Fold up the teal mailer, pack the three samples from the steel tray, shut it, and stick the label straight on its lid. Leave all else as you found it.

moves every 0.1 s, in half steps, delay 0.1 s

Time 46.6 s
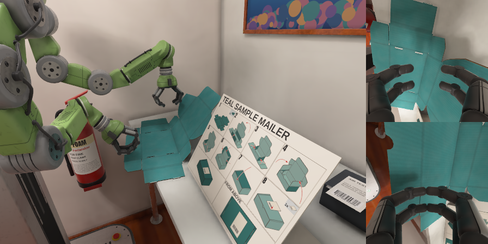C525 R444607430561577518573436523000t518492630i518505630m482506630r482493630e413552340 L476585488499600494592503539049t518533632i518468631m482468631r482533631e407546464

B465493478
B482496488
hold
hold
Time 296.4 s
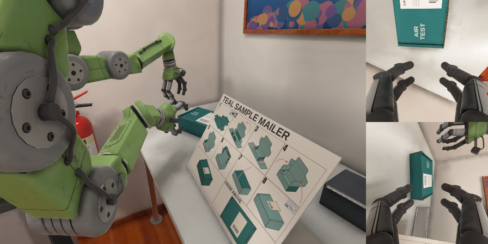C525 R492578435540539583528409529059t518463647i518538647m482538647r482462647e459552306 L486578506510599510430514430055t519536646i518465646m482465646r482536646e437525436

done
